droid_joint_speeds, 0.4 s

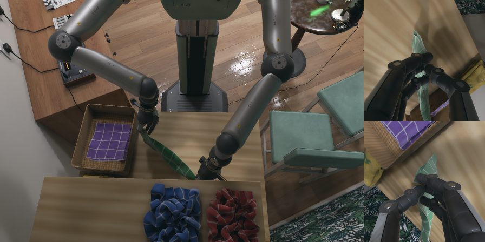R joints 87 39 -115 114 -73 -30 22, 487 -233 957, 26 -18 -95, -76 56 -31, 0, tips 0 -10 145, 23 -5 144, 0 7 148, -23 -4 144. L joints 80 5 -102 46 -56 3 -96, 708 15 957, 21 -22 -95, 63 -72 30, 0, tips 0 9 144, 23 5 144, 0 -7 148, -23 4 144. Torso joints 883. Base. Camera 873 -38 2008, -38 -3 -93, -2 100 -3

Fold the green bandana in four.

[0.00, 0.00, 0.00, 0.00, -0.01, 0.00, 0.01, 1.00, 0.000, 0.000, 0.000, 0.000, 0.000, 0.000, 0.000, 0.000, 0.000, 0.000, 0.000, 0.000, 0.00, 0.02, 0.00, 0.03, 0.00, -0.01, 0.01, 1.00, 0.000, 0.000, 0.000, 0.000, 0.000, 0.000, 0.000, 0.000, 0.000, 0.000, 0.000, 0.000, 0.000, 0.000, 0.000, 0.000]
